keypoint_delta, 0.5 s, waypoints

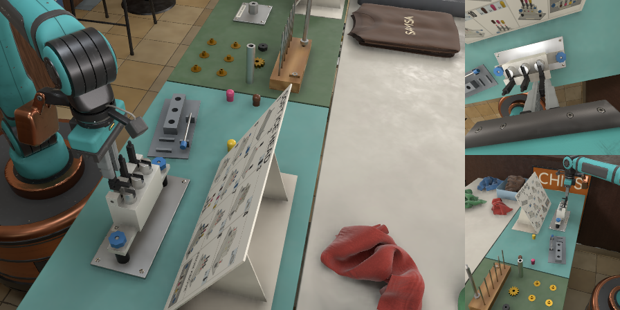R -219 570 542, 0 100 0, -26 0 -97, 11. Camera 1572, 0 70 71, 100 0 0

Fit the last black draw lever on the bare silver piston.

R499500500500500492506500513
